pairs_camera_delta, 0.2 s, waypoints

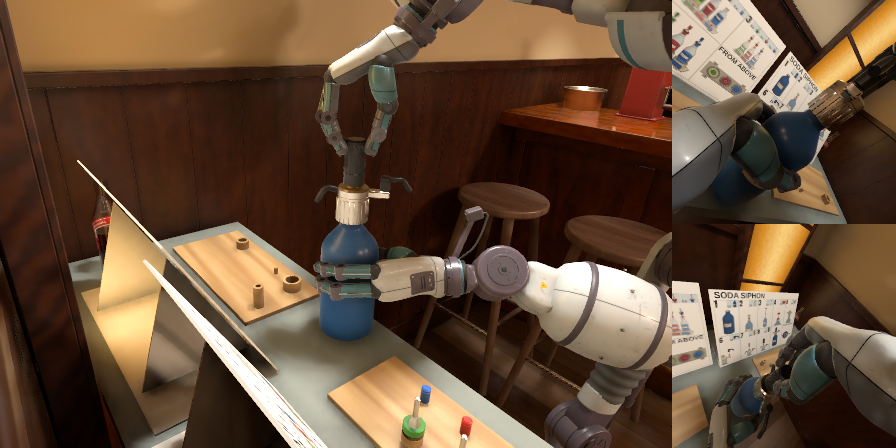R 30 -125 679, -3 93 37, -97 -12 22, 23, tips 21 34 153, 34 76 155, 9 79 154. L 15 66 772, -76 -12 64, 65 -28 71, 84, tips 22 -7 153, 30 -110 155, 7 -112 154. Base. Camera 498, 3 -91 -40

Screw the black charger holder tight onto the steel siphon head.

R: position x=+0 y=+1 z=+1 rotation rx=+0.7 ry=+24.7 rz=+10.6 grip=-14 thumb thumb_x=+1 thumb_y=+20 thumb_z=-5 index index_x=-2 index_y=-10 index_z=-3 middle middle_x=-1 middle_y=-11 middle_z=-3 | L: position x=-1 y=+2 z=+0 rotation rx=+0.3 ry=+0.2 rz=-0.4 grip=-15 thumb thumb_x=+2 thumb_y=-35 thumb_z=-4 index index_x=-1 index_y=+23 index_z=+0 middle middle_x=+0 middle_y=+11 middle_z=-1 | base forward=+0 left=+0 turn_left=+0.0
